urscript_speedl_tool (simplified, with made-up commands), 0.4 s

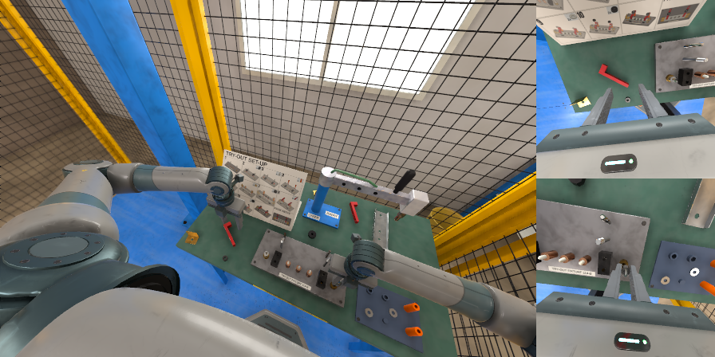R 258 738 164, 0 100 0, 92 0 -40, 19. L -145 655 358, 0 100 1, 92 0 -39, 60. Base. Camera 1667, 0 73 68, 100 0 0

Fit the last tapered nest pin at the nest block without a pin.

right: speedl(in_tool([-0.002, -0.005, 0.007, 0.00, 0.00, 0.00]), a=5)
right: rq_move(255)
left: speedl(in_tool([0.000, 0.000, 0.000, 0.00, 0.00, 0.00]), a=5)
left: rq_move(136)
set_base([0.000, 0.000, 0.000])
